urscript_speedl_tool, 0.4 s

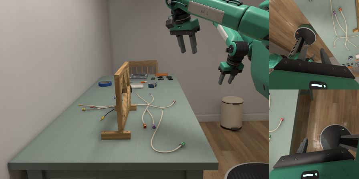R 476 292 1196, -9 88 47, 98 0 20, 46. L 215 87 928, 26 94 22, -65 0 76, 44. Base. Camera 1243, -1 25 97, 100 5 0

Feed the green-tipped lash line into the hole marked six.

speedl(in_tool([-0.001, -0.002, 0.000, 0.00, 0.00, 0.00]), a=5) # right
rq_move(148) # right
speedl(in_tool([0.002, 0.001, 0.000, 0.00, 0.00, 0.00]), a=5) # left
rq_move(152) # left
set_base([0.203, 0.184, -0.264])
